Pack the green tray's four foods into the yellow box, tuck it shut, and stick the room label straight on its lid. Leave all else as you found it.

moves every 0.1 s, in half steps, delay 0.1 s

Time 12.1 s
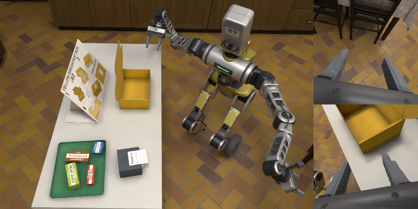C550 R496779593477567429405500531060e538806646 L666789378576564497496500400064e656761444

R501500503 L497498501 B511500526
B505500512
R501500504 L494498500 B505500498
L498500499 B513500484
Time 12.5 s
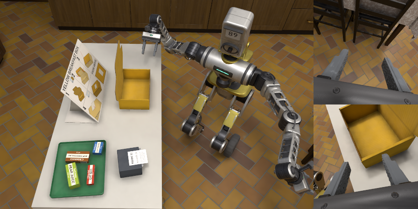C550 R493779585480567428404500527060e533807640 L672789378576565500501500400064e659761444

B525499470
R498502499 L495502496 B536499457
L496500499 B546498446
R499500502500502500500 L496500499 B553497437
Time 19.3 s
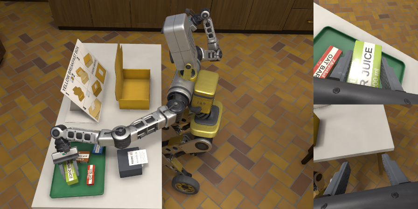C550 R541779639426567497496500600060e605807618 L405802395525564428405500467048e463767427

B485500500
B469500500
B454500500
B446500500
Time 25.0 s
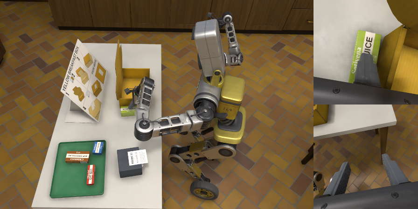C550 R574779629426567497496500600060e638807608 L466810504453588496491500600000e488763434

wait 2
L500504500
L500508500
hold
L500504500498500499500
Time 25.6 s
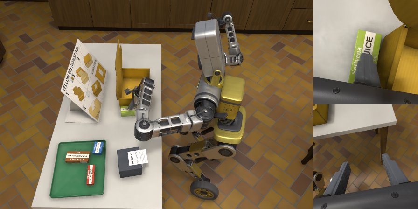C550 R574779629426567497496500600060e638807608 L466810504453588496491499600000e488763435

L499504496
L502504490
L502504477
L503504469
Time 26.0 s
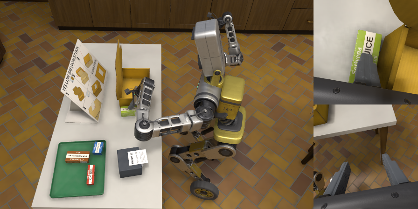C550 R574779629426567497496500600060e638807608 L466810503453588496491500600000e489763433

L502504465
L503504463
L503504463
L503504463
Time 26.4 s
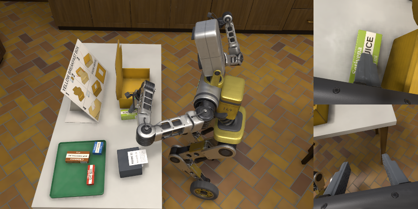C550 R574779629426567497496500600060e638807608 L467810496453588496491500600000e492763426

L503504463
L504504465
L502504475
L502506484
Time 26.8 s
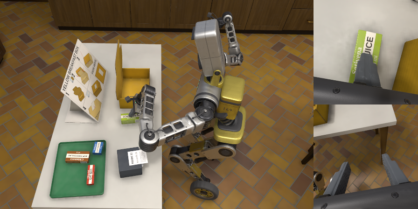C550 R574779629426567497496500600060e638807608 L468810490453588496491500600000e495764419

hold
L500506494
hold
hold
L499498496500500500510
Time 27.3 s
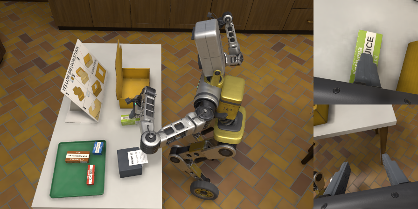C550 R574779629426567497496500600060e638807608 L468810488453588496491500600000e495764418

L499492496499500504537
L496482499497498514500
L493478502497498526533
L485482501495498537500
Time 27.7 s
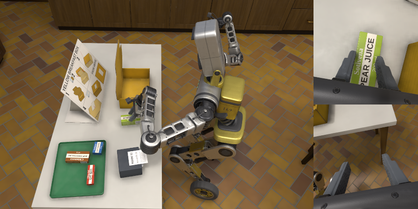C550 R574779629426567497496500600060e638807608 L468809488449586495490500600037e495764418

L477490498495498543500
L475510499495498537500
L477532500498498525500
L483544500500500513500
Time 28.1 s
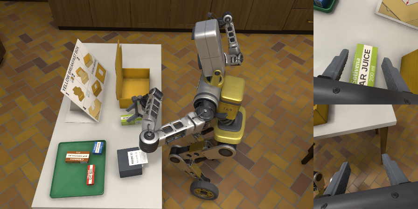C550 R574779629426567497496500600060e638807608 L463808488427567491489501599063e494766422

L492544499
L496532499e499508504
L498520499500500500471
L497510501
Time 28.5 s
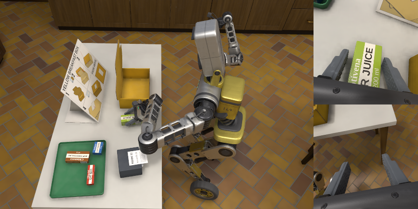C550 R574779629426567497496500600060e638807608 L461816488424565491489500599063e493769422

hold
L500504500
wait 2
L500492500
L499476502
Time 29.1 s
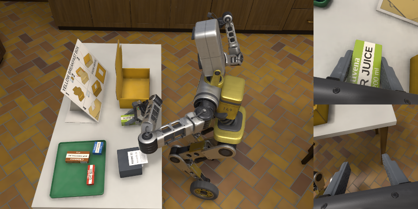C550 R574779629426567497496500600060e638807608 L461816488424564491489500599048e493769422

L500446506
L502424513
L505410534499504497500
L508410554499506496500e484450545
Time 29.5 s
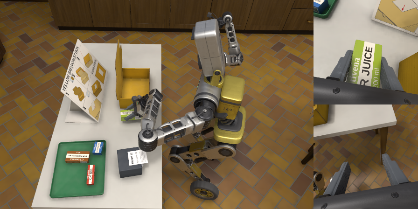C550 R574779629426567497496500600060e638807608 L461804490424565492489500599048e493765422

L513424577499508496500e478450567
L514442592501510496500e482442581
L512460602501510496500e485450590
L508474607501508496500e488466598
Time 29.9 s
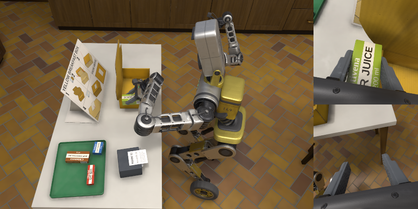C550 R574779629426567497496500600060e638807608 L464789510426568497496500600048e488752441

L505492610501508498500
L502502611501508503500
L499512610
L495518609501502504500
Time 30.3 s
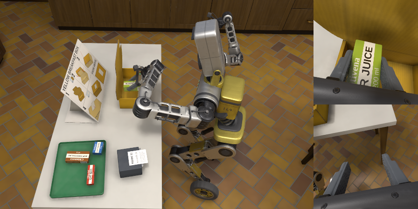C550 R574779629426567497496500600060e638807608 L464789533426568500501500600048e487750463

L492516604500500506500
L494508593500500506500
L496500571
L499498544
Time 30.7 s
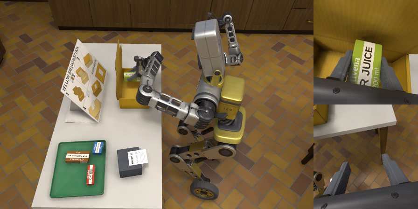C550 R574779629426567497496500600060e638807608 L463791553424565500500501600048e491752482

L499498521
hold
hold
hold
hold
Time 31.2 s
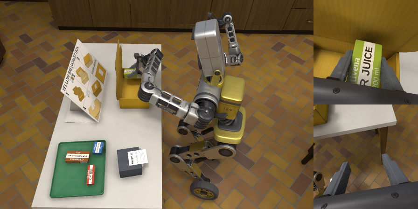C550 R574779629426567497496500600060e638807608 L463791555424565500501501600048e492752484

L498510499
L496524499
L492546499501500503500
L490564498
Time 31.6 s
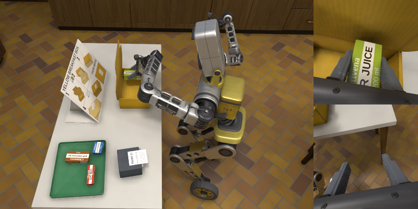C550 R574779629426567497496500600060e638807608 L462796555424565500500500600048e491755484

L488574498
L490572498
L494560500
L498544499
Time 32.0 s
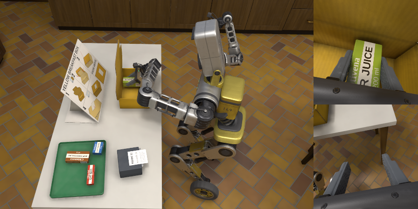C550 R574779629426567497496500600060e638807608 L460811555423564500500500600048e490763485

L500526500
L500516500500500500510
hold
hold
